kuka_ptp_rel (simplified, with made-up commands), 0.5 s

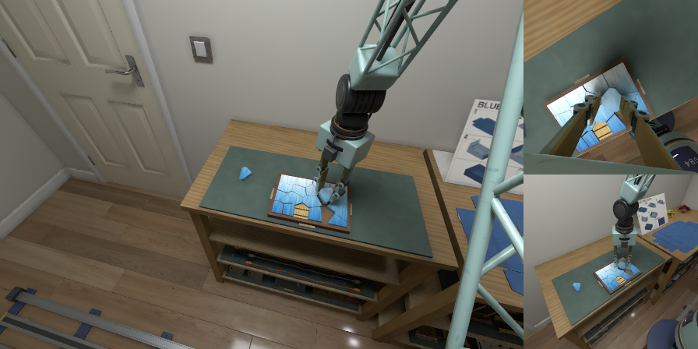R joints -14 28 128 1 24 -130, 589 140 72, 0 0 -100, -60 -80 0, 48. Torso joints 65. Camera 57 230 674, 66 17 -73, 25 -97 0

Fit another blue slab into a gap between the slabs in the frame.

PTP_REL {A1 -0.47, A2 0.72, A3 0.53, A4 -1.25, A5 -1.23, A6 1.63}
GRIP(42.7)
